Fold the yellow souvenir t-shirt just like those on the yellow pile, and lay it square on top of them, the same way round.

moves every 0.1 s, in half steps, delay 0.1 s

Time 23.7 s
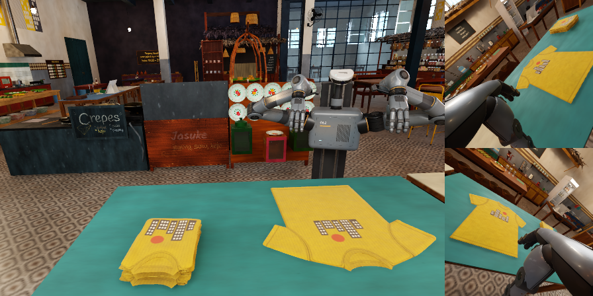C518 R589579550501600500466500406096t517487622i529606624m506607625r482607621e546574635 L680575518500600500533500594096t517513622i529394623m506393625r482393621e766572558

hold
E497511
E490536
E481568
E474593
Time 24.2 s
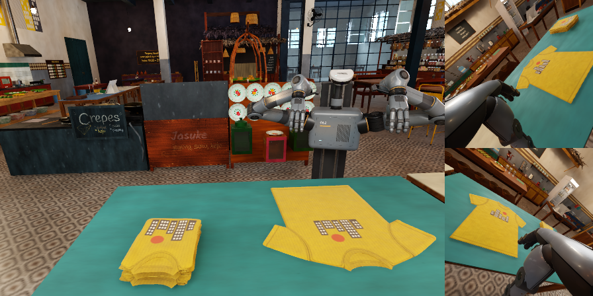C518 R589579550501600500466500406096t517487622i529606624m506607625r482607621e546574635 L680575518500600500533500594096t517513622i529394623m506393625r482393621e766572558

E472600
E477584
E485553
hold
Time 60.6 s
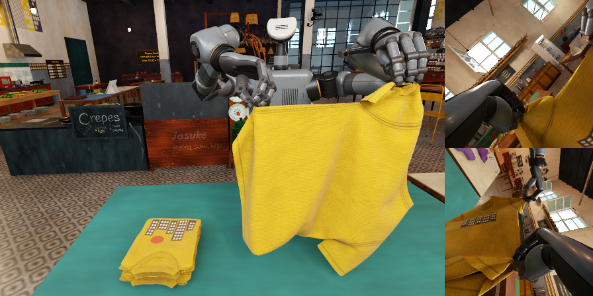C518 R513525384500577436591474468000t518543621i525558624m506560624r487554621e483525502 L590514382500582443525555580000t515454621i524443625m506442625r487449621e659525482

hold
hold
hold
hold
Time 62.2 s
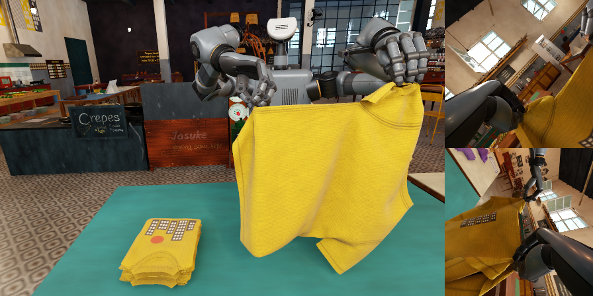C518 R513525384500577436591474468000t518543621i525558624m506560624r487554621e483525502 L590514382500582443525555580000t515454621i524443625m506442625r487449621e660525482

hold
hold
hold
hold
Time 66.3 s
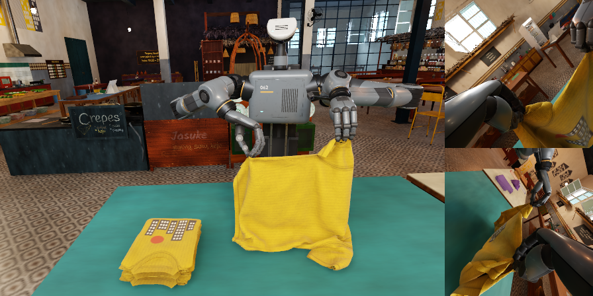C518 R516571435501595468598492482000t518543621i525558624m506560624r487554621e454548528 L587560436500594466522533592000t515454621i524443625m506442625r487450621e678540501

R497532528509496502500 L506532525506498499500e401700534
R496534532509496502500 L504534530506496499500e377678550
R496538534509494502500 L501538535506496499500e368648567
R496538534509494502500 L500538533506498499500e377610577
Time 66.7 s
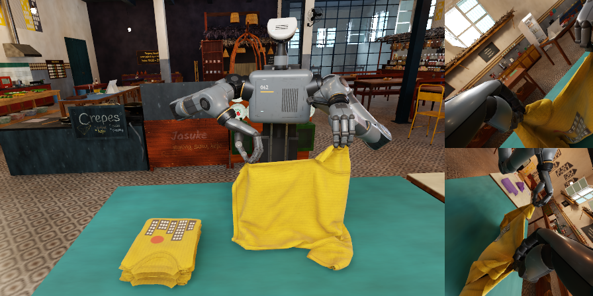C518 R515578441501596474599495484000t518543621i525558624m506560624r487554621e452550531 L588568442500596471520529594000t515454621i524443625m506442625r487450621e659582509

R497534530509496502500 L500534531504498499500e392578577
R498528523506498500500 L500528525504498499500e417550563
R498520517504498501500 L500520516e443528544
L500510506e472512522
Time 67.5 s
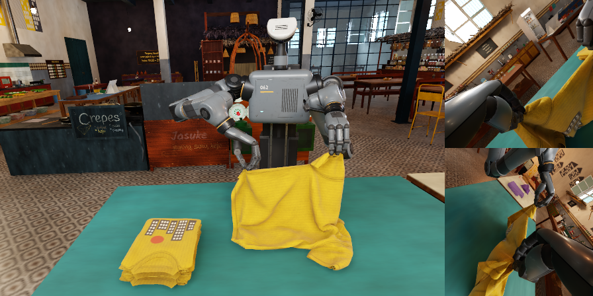C518 R515586448500598480599497487000t518543621i525558624m506560624r487554621e451552536 L588575449501597474519525595000t515454621i524443625m506442625r487450621e632602527

hold
hold
R500498498
L500498500
hold
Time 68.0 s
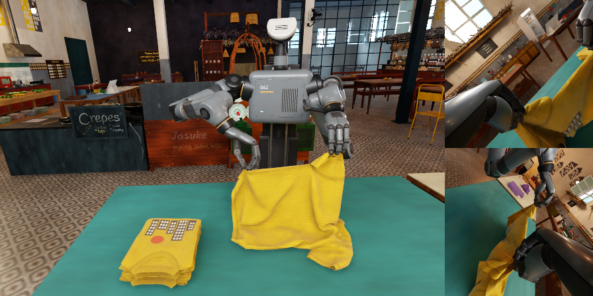C518 R514586448500598480599497487000t518543621i525558624m506560624r487554621e451552535 L588575449501597474519525595000t515454621i524443625m506442625r487450621e632602527

hold
hold
hold
hold
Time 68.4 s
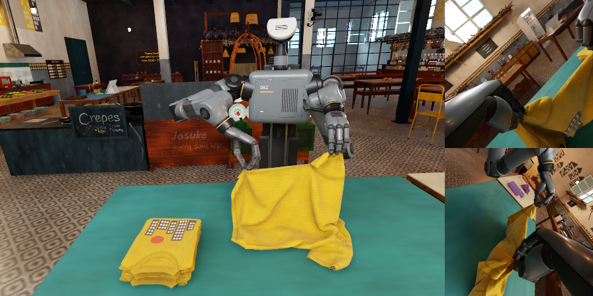C518 R514586448500598480599497487000t518543621i525558624m506560624r487554621e451552535 L588575449501597474519525595000t515454621i524443625m506442625r487450621e632602527

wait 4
R499500502 L500502502
R500506506 L500506506504502501500e484504510
R500512515502498500500 L499512513508504500500e467508517
R498520523504496501500 L499518521512504499500e453512525
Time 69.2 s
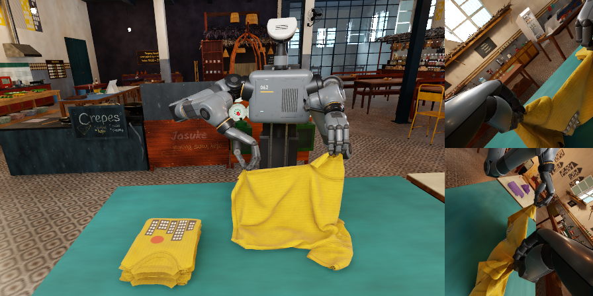C518 R514587449500598480599497488000t518543621i525558624m506560624r487554621e451552536 L588576450500597476520523595000t515454621i524443625m506442625r487450621e631603528

R497526530506496500500 L499526527518506499500e446510530
R499534535508494500500 L500532531523506500500e450506531
R500538539509494502500 L501538535525508500500e462504530
R498542540509494502500 L501540537525508500500e475504525
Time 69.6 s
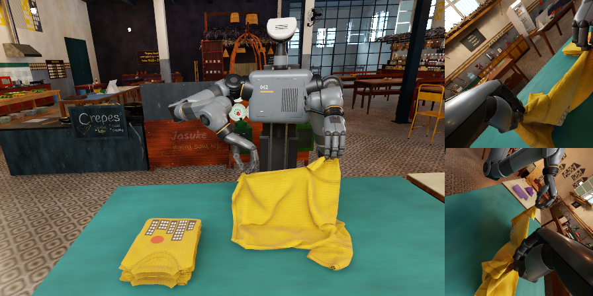C518 R514593456501599485600498491000t518543621i525558624m506560624r487554621e449553539 L588583457499600490524510597000t515454621i524444625m506442625r487450621e620605534

R498540540509494502500 L499542537525508500500e491504521
R498542540511494501500 L499542535527508499500e514502513
R499542537510492499500 L499542535527510499500e527500510
R499542537508492500500 L500542533523510500500e525500518
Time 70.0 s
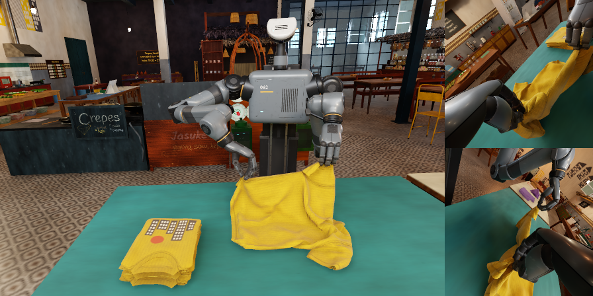C518 R513602465500600492600499496000t518543621i525558624m506560624r487554621e448556544 L588592466499600510531491595000t515454621i524444625m506442625r487450621e619605539

R497542538506494500500 L501544535521508501500e516502529
R497542538506494500500 L499542535519508501500e517502533
R497544538506494500500 L499542535517508502500e531500531
R498540532504494501500 L500540531515506502500e540498527
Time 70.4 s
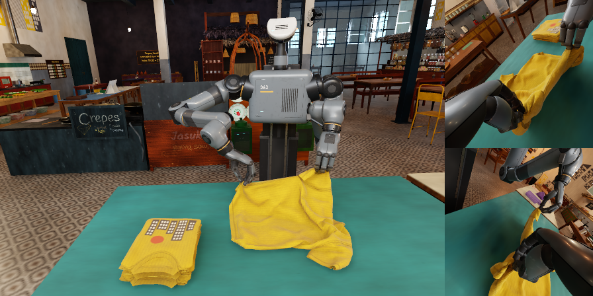C518 R513612473501600497600499501000t518543621i525558624m506560624r487554621e447558548 L588601474500597525537477590000t515453621i524444625m506442625r487450621e623605545

R500534525504494501500 L500536525513506503500e540496521
R499526519 L501528518509504502500e532496512
R500520515502498500500 L499520513506504500500e523496509
R498510509 L500508506e511498503
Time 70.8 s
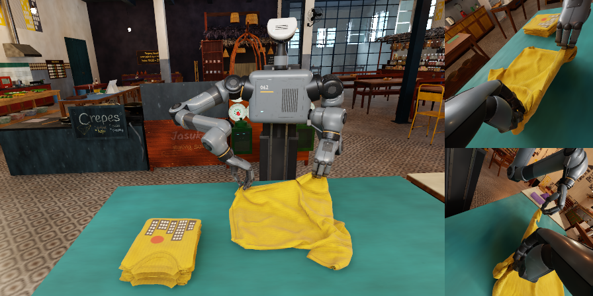C518 R513619479500600499600500504000t518543621i525558624m506560624r487554621e447560551 L588609479500594533541470586000t515453621i524444625m506442625r487450621e632605550

R499502502 Le504498501
hold
L500500500
hold
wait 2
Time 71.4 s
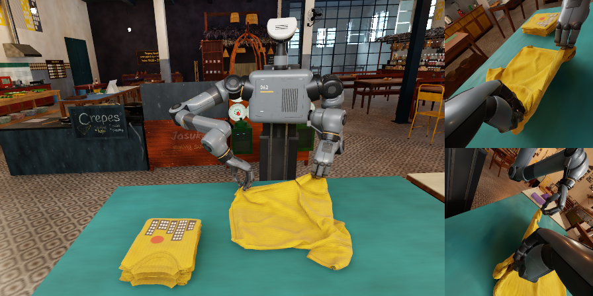C518 R513620479500600500600500505000t518544621i525558624m506560624r487554621e447560552 L588609480500594534541469586000t515453621i524444625m506442625r487450621e633604550

hold
R500506502500498500500 L502506500e511498501
R501512506 L502512500e520496505
R500520508500496502500 L504520499500498500500e518496512
R500524508500494502500 L504526499498496500500e513498517
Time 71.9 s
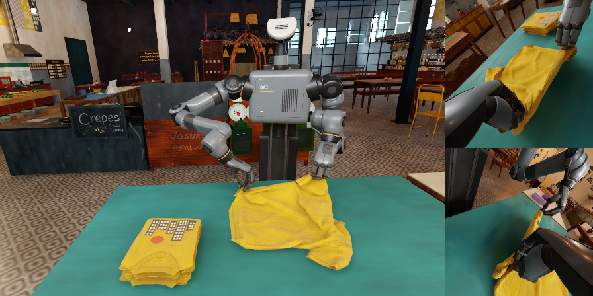C518 R513622480500600500600500506000t518544621i525558624m506560624r487554621e447560552 L588611480500594534541469586000t515453621i524444625m506442625r487450621e635604550

R500526508500494500500 L505528497496496501500e512498522
R501524506500494500500 L507528494496496499500e510496522
R500518498500494500500 L506526490493494498500
R499514490 L502522485489490499500
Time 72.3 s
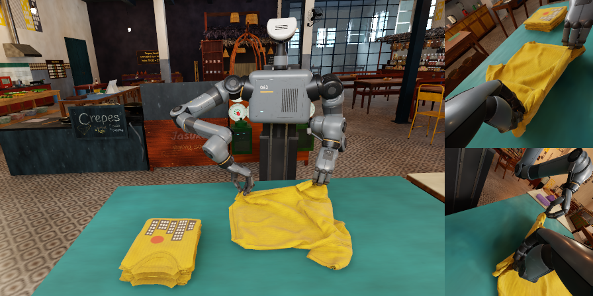C518 R513627482500600500599500511000t518544621i525558624m506560624r487554621e448562552 L589617479499595531538471588000t515453621i524444625m506442625r487450621e638603554

R500510485500496500500 L502518477489488497500
R500510484 L501516473489488497500
R497510482500496500500 L498516469487488497500
R499508480500496500500 L496518470487490497500
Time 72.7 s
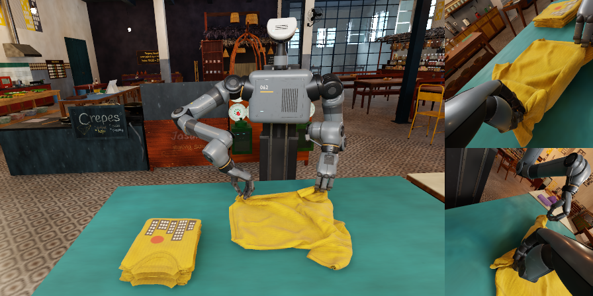C518 R513630478500600500599500513000t518544621i525558624m506560624r487554621e450564549 L589621473499597523530478593000t515453621i524444625m506442625r487450621e638603556

R499508480500496500500 L499518471487490497500
R499510482 L501520473489490499500
R499510482498498500500 L500522475487490499500
R499510482499498502500 L500522475487492499500
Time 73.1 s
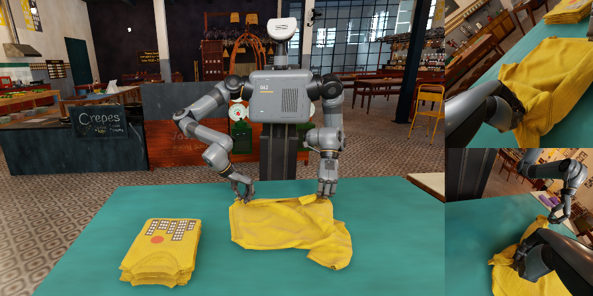C518 R512632474500600500599500516000t518544621i525558624m506560624r487554621e452566545 L589626467499599515522486597000t515453621i524444625m506442625r487450621e638603556

R499510482500498502500 L500524475487492499500
R499510482500498500500 L502524475487492499500
R499510482500498500500 L500522477489492499500
R498508484500498500500 L499518482490494501500
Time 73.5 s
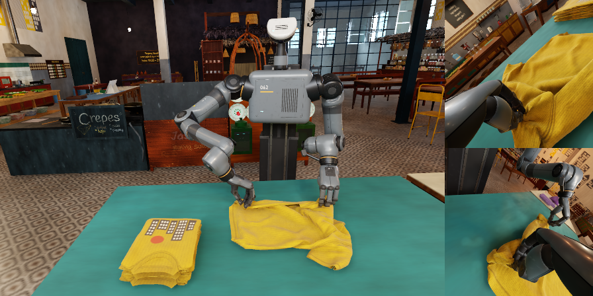C518 R512634470499600500598501517000t518544621i525558624m506560624r487554621e455567541 L589631461499600505516495599000t515453621i524444625m506442625r487450621e637603558

R499506488 L500514485492496500500
R500504492500498500500 L501510489494496500500
hold
L500502500
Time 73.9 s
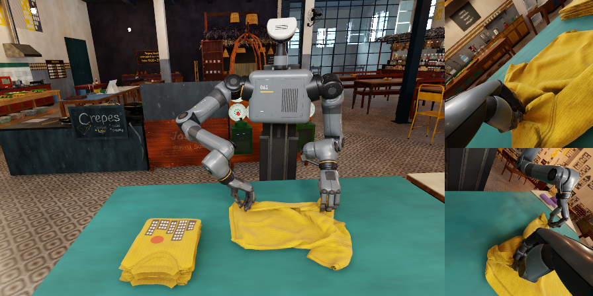C518 R512635467500600500598500519000t518544621i525558624m506560624r487554621e457568539 L589634458499600500513500599000t515453621i524444625m506442625r487450621e636603558

hold
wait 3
R498496500 L499494502502500500500
R496492499500502500500 L496486507504502501500
R494490500500504500500 L493478512506504500500
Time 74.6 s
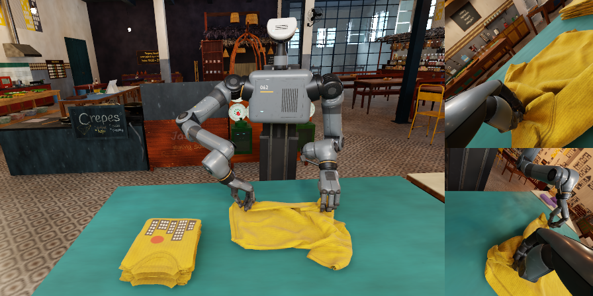C518 R512635467500600500598500519000t518544621i525558624m506560624r487554621e457568538 L589634458500600500513500599000t515453621i524444625m506442625r487450621e636603558

R492486502500504500500 L494474516506506500500
R490482502500504500500 L490468519508506500500
R488480501500506500500 L489464521510506499500
R488480501500506500500 L489462521513508501500
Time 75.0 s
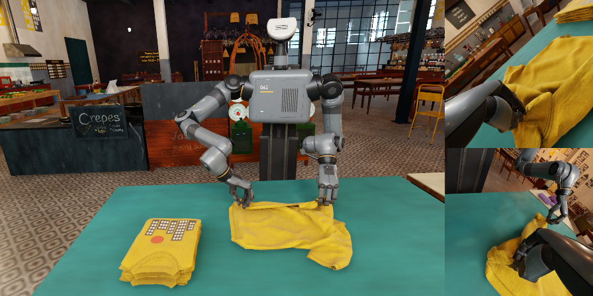C518 R510632468500600500599500516000t518544621i525558624m506560624r487554621e455566540 L588628461499600505516495599000t515453621i524444625m506442625r487450621e636603557

R488480501500506500500 L489462521513508501500
R490482501 L491466521510508499500
R492484502500504500500 L492472518508506500500
R492488500500504500500 L493478512506504500500
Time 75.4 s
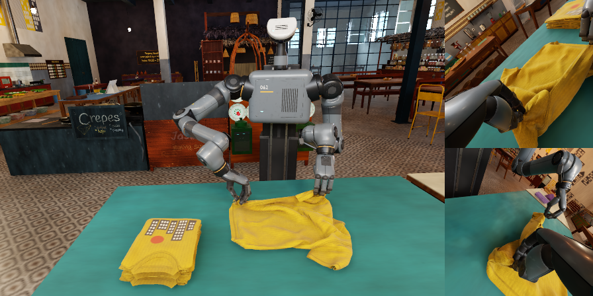C518 R508628468500600500599500512000t518544621i525558624m506560624r487554621e453564542 L585620467500599514522487597000t515453621i524444625m506442625r487450621e634604553

R494492500 L496484509506504500500
R498496500 L499492504
hold
L500500500
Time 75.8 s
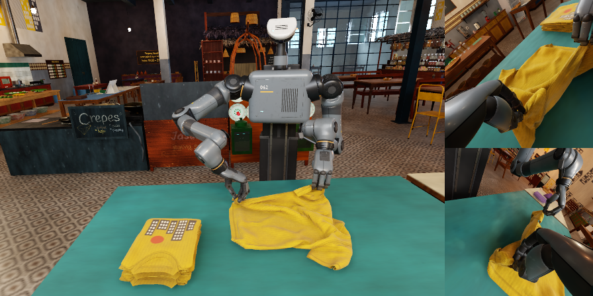C518 R507626468500600500599500510000t518544621i525558624m506560624r487554621e452563543 L584616469500598518525483595000t515453621i524444625m506442625r487450621e633604551

hold
hold
B499500500
B491500500
B477500500
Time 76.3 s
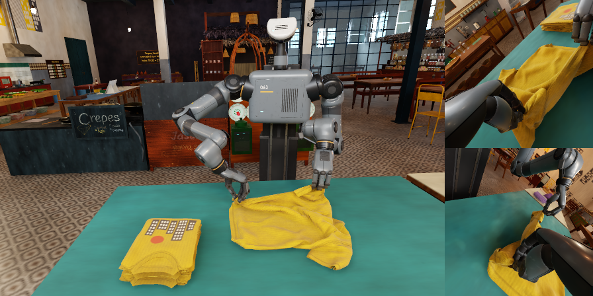C518 R507626468500600500599500510000t518544621i525558624m506560624r487554621e452563543 L584617469500598518525483595000t515453621i524444625m506442625r487450621e633604551

B462500500
B452500501
B446500501
B448500501
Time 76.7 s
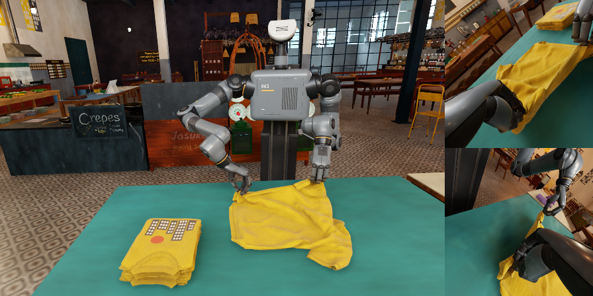C518 R511626485500600500599500510000t518544621i525558624m506560624r487554621e456563557 L589616486500598518525483595000t515453621i524444625m506442625r487450621e636604565

B456500500
B469500500
B484500500
hold
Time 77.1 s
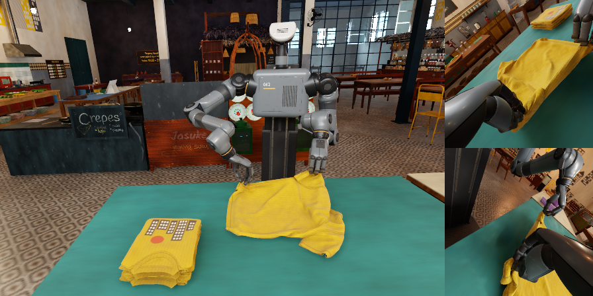C518 R516625503500600499599501510000t518544621i525558624m506560624r487554621e461563576 L593616503500599517525483595000t515453621i524444625m506442625r487450621e641604584

hold
hold
hold
hold
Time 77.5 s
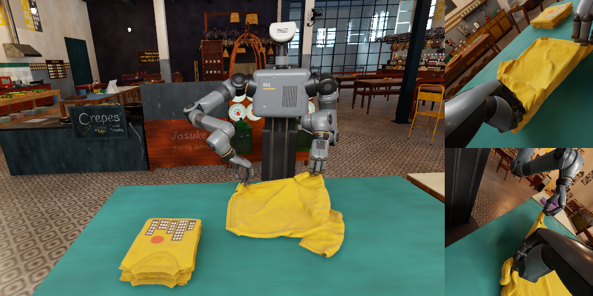C518 R515626501500600500599500510000t518544621i525558624m506560624r487554621e461563577 L593617502500598518525483595000t515453621i524444625m506442625r487450621e641604585

hold
hold
hold
hold
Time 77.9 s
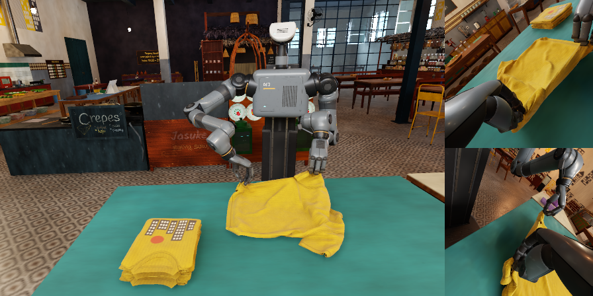C518 R515626502500600500599500510000t518544621i525558624m506560624r487554621e461563577 L593617503500598518525483595000t515453621i524444625m506442625r487450621e641604585

hold
R500500502 L500500502
R501502504 L501504504502502501500e514498497
R501504504502500500500 L502508508504504501500e517496496
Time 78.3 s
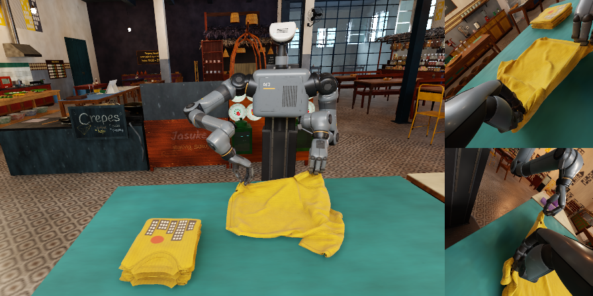C518 R515626502500600500599500510000t518544621i525558624m506560624r487554621e461563577 L593617503500598518525483595000t515453621i524444625m506442625r487450621e641604585

R501504504 L502508508506504500500e510498499
R500504506502500501500 L502508510506504500500
R500504506502500501500 L502506508504504501500
R500502506502500500500 L502506508505504503500
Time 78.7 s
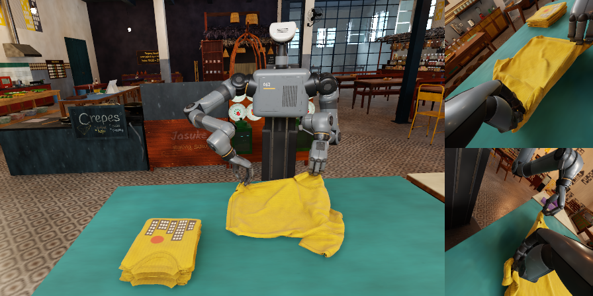C518 R515627503499600502599501510000t518544621i525558624m506560624r487554621e461564577 L593618505500598522528479594000t515453621i524444625m506442625r487450621e644604585

R501504506502500500500 L502508508505504503500
R499504504502500500500 L502508508504504501500
R499504504502500500500 L502508508504504501500
R499504504502500500500 L500508508504504501500
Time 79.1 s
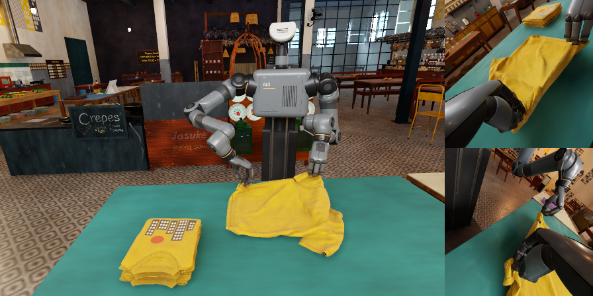C518 R515628504500600503599500510000t518544621i525558624m506560624r487554621e461564577 L594620507499597525531476592000t515453621i524444625m506442625r487450621e644604586

R501504506 L500508508504504501500
R501504506502500501500 L502508508504504501500
R500504506 L502508508504504501500
R499504504502500500500 L502508508504504501500
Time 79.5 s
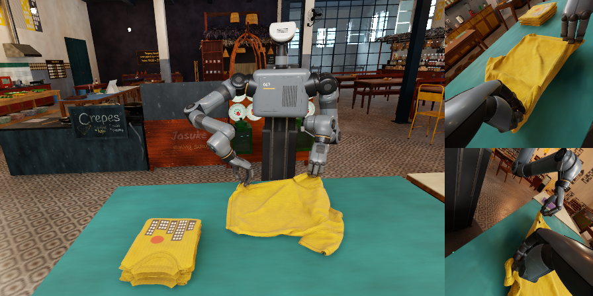C518 R516629506499600505599500510000t518544621i525558624m506560624r487554621e461564578 L594622509499596529534473590000t515453621i524444625m506442625r487450621e645603587

R499504504 L502506508504504501500
R501504504502500500500 L500506508504504501500
R501504506 L500508508504504501500
R500504506502500500500 L502508508504504501500
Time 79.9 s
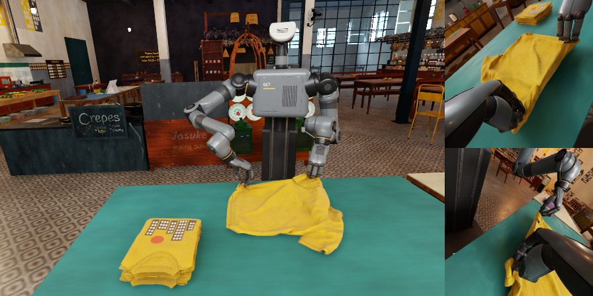C518 R516630507500600506599500510000t518544621i525558624m506560624r487554621e461565578 L594623510499595532537471588000t515453621i524444625m506442625r487450621e645603588

R500504506 L502508508504504501500
R499504504502500501500 L501508506504504501500
R499506504504500501500 L501508506504502501500
R501506504 L502508508504502501500
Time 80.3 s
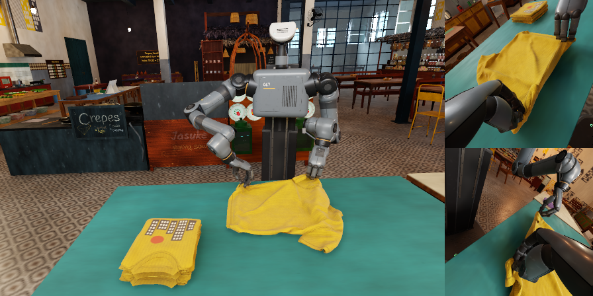C518 R515631508500600508599500510000t518544621i525558624m506560624r487554621e461565578 L594625512499594535540468586000t515453621i524444625m506442625r487450621e645603588

R501504504502500500500 L502508508504504501500
R499504504 L502508508504504501500
R499504504502500500500 L500508508504502501500e512498497
R499504504 L500508508504502501500e515498496
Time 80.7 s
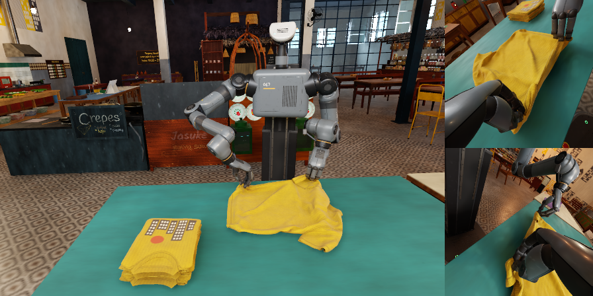C518 R516632509500600509599499510000t518544621i525558624m506560624r487554621e461565578 L594627514499592538542466584000t515453621i524444625m506442625r487450621e646603589

R501504504502500501500 L501508506504504501500e510498499
R501506504502500501500 L502508508
R501506504502500500500 L502508508504502501500
R499504504502500500500 L502508508504502501500
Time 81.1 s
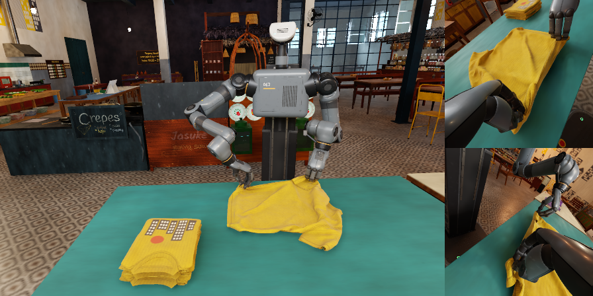C518 R516633510500599511599499510000t518544621i525558624m506560624r487554621e461566578 L595629515499591541543463582000t515453621i524444625m506442625r487450621e648602589

R499504504502500500500 L500508506504502501500
R499504504504500501500 L500510508504502501500
R499506504 L502508508502502501500
R500504502 L504508507502502501500
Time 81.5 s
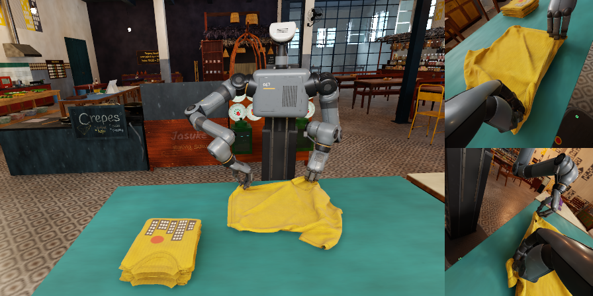C518 R515634511500599513599499510000t518544621i525558624m506560624r487554621e462566578 L595631517499590544545461580000t515453621i524444625m506442625r487450621e648602590

R501504504502500500500 L501508506504502501500
R501504504 L501508506504502501500
R499506504502500500500 L501508506502502501500
R499506504 L502510508502502501500
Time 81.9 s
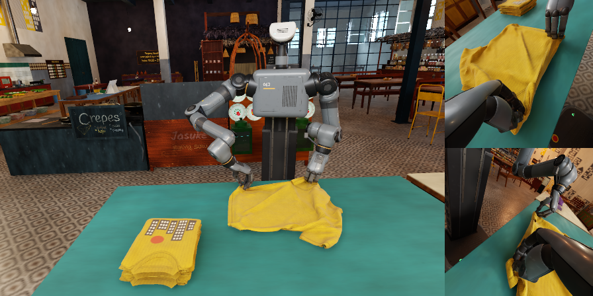C518 R516635512500599514599499510000t518544621i525558624m506560624r487554621e462566578 L595633519499589546547459579000t515453621i524444625m506442625r487450621e648602591

R499506504502500501500 L502508508504502501500
R499506502 L502508508504502501500
R500506502502500500500 L500510506502502501500
R501506504504500499500 L500510506502502501500
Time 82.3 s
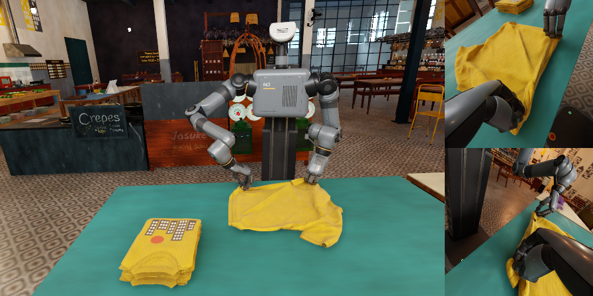C518 R515636512499599516599499510000t518543621i525558624m506560624r487554621e462567578 L595635520499587549548458577000t515453621i524444625m506442625r487450621e649602592

L501506506502502500500
hold
hold
hold
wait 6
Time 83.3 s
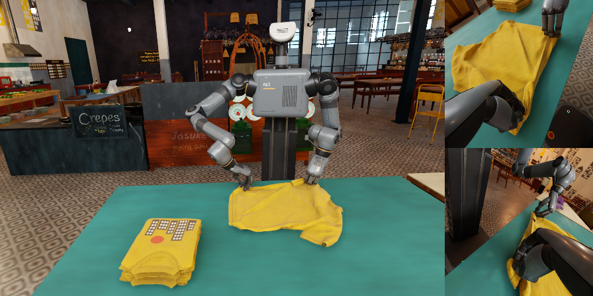C518 R516637513500598517599498510000t518543621i525558624m506560624r487554621e463567578 L595636521499587549549457576000t515453621i524444625m506442625r487450621e649602592

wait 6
L500498500
R500498500t502522489i499484494m500490496r500501500 Lt505479489i499517492m500511495r500499500
Rt500507497i499493497m500495498r500504500 L500496500t503495498i500507497m500504498r499494500
R500496500t499493502i500501500m500499500r499507500 L500496500502500501500t502508502i500500499m500501499r499493500
Rt499486502i501506500m500504500r499508499 L500496500t502517503i501492500m500494499r499492499
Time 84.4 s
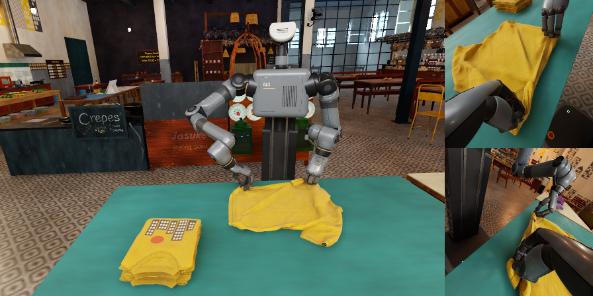C518 R516637513500598517599498510000t518543621i525558624m506560625r487556621e463567578 L595635521499587550549457576000t515454621i524444624m506442625r487447621e649602592

R500498500t499488502i500504501m500502500r500504500 L500496500t501512503i500496501m500498500r500496500
R500498500t499487501i501508501m500507500r499507500 L500496500t500511502i501492501m500494501r499492501
R500496498t500496500i500502500m500502500r500503500 L500496500t500504500i500497500m500498500r500495501
R500496498500502500500t500493500i501507500m500507500r499508500 Lt500507500i501492500m500493500r499491500
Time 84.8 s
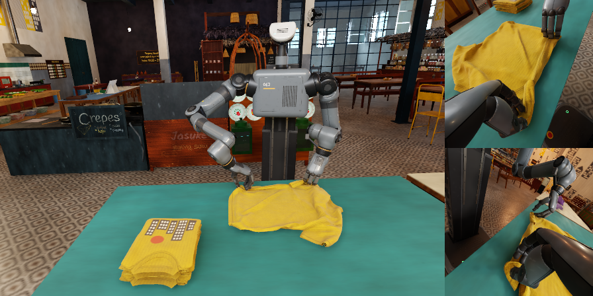C518 R516636513500598517599498510020t517528623i525565625m506565624r486564621e462567578 L595634521499586550549457576014t517469624i525438625m506438625r486438621e649602591

L500498500t500508500i501492500m500492500r499492500
L500498500
Rm500502500
hold
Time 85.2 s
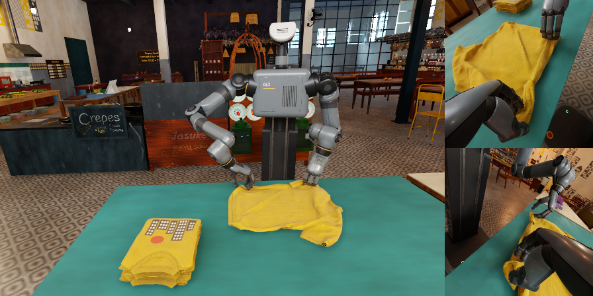C518 R516636513500598517600498509030t517523623i526570625m506570625r485570621e462567578 L595634521499586550549457576030t517477624i526430625m506430625r485430621e649602591

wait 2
R498488500t500499500i500501500r500501500 L501490498498502500500m500499500r500499500
R495476497498502500500t500498500i500502500m500502500r500502500 L505476495496506501500t500502500i500499500r500498500
R490462494496504501500 L510464491492508502500i500498500m500498500
R486452493496506501500t500498500i500502500m500502500r500502500 L514456488491508504500
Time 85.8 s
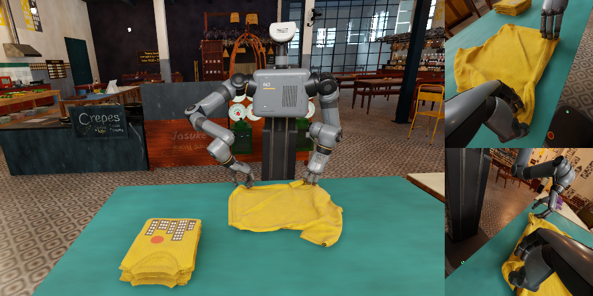C518 R515633512500599517600499509032t517523623i526571625m506571625r485571621e461566578 L596631520500587549551458575032t517477624i526429625m506429625r485429621e649602590

R479452491496506501500 L521454486489512505500t500502500i500498500m500498500r500499500
R476456486494508501500 L527456483485516504500i500499500
R473460482494510501500 L532462479485518504500
R470464481494510500500 L538468478485518506500
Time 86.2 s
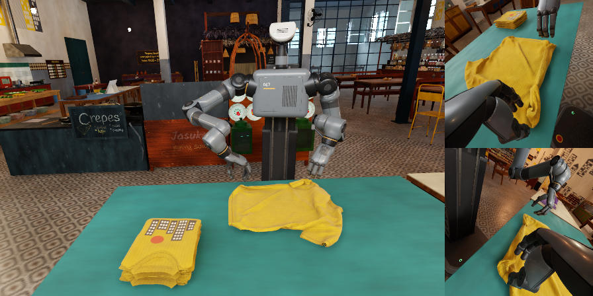C518 R511623510500599513600500504035t517521623i526573625m506573625r485573621e458561581 L600622517501591541559467574036t517479624i526427625m506427625r485427621e652601588

R466468480494510500500 L544472476485518506500
R465472478494510501500 L547472475483520504500
R462474473494510501500 L553474474483520504500
R460476471494508500500e493482498 L559478472485520504500e516494498
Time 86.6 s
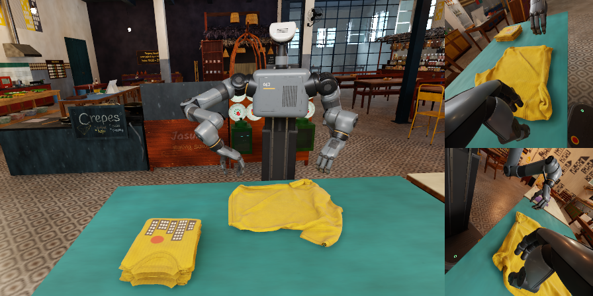C518 R504616505500600508600500496036t517521623i526573625m506573625r485573621e456558582 L609615511502596529570478568036t517480624i526427625m506426625r485427621e657600587

R457480470494508500500 L565484471485520504500
R455484468494510501500 L569486470485520504500
R457488470494510501500 L567490472486518503500
R461492471494508501500 L559494474486514503500
